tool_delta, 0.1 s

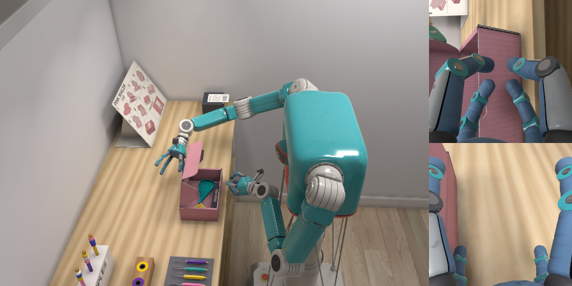R -253 1237 1305, -31 41 -86, -65 57 50, 126, tips 0 -73 123, 73 0 123, 0 73 123, -73 0 123. L 11 1279 1266, -63 38 67, 77 43 48, 23, tips 0 19 123, 18 0 123, 0 -18 123, -18 0 123. Base. Camera 2196, -3 64 77, 100 5 0

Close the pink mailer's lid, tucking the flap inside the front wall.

R500497500500500496500t500499500i500500500r500500500 L488503511500501500501t500501500i501500500m500499500r499500500 B500500500
